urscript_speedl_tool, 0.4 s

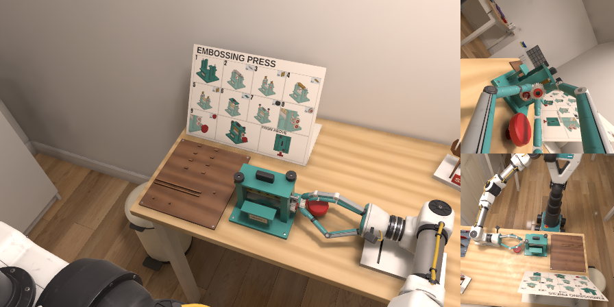R 117 851 565, -92 0 40, 34 -50 80, 27, tips 0 -18 197, 17 11 198, -17 11 199. Base. Camera 936, -7 75 66, 100 9 0

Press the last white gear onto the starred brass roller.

speedl(in_tool([0.002, 0.002, 0.023, 0.00, 0.00, 0.00]), a=5)
rq_move(180)
set_thumb([0.000, 0.000, 0.000])
set_index([0.000, 0.000, 0.000])
set_middle([-0.001, 0.001, 0.002])
set_base([0.000, 0.000, 0.000])
